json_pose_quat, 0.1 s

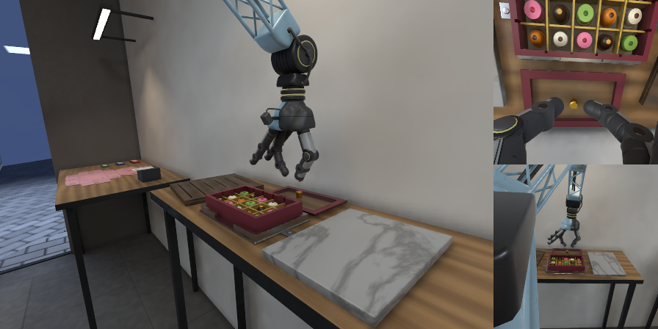R 728 -305 95, 0 6 -100, 11 99 6, 27, tips 0 -29 176, 30 121 160, 0 21 177, -30 125 156. Camera 221 -690 232, 66 73 -18, 73 -68 -6
{"arm": {"position": [0.728, -0.305, 0.095], "rotation": [0.000, -0.055, -0.998, -0.031], "gripper": 0.027, "thumb": [0.000, -0.029, 0.176], "index": [0.030, 0.121, 0.160], "middle": [0.000, 0.021, 0.177], "ring": [-0.030, 0.125, 0.156]}}

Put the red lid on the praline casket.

{"arm": {"position": [0.740, -0.306, 0.089], "rotation": [0.001, -0.055, -0.998, -0.022], "gripper": 0.006, "thumb": [0.000, -0.019, 0.173], "index": [0.030, 0.120, 0.161], "middle": [0.000, 0.005, 0.172], "ring": [-0.030, 0.119, 0.161]}}
